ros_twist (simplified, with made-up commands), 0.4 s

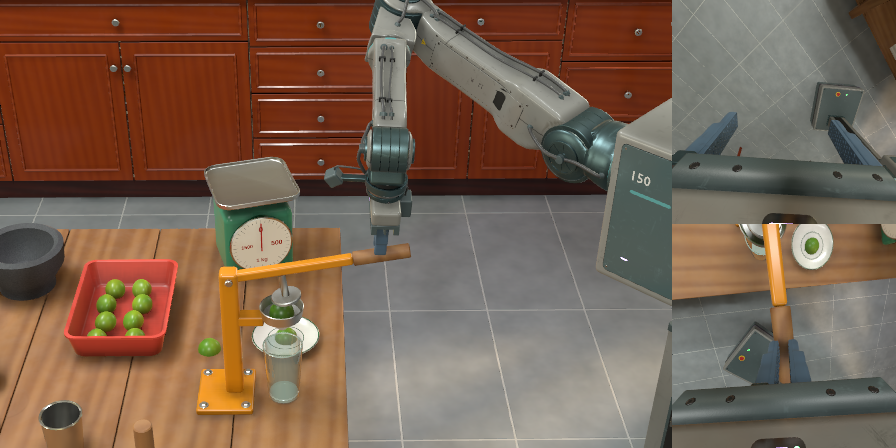R 348 -440 341, -10 -15 -98, -69 -70 18, 11. L 439 619 675, 0 0 -100, 0 -100 0, 110. Camera 1528 586 1380, -61 -58 -54, -69 72 0

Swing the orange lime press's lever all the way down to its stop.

right_twist: {linear: {x: -0.003, y: 0.004, z: -0.088}, angular: {x: 0.03, y: 0.02, z: -0.01}}
right_gripper: {position: 0.010}
left_twist: {linear: {x: 0.000, y: 0.000, z: 0.000}, angular: {x: 0.00, y: 0.00, z: 0.00}}
left_gripper: {position: 0.110}
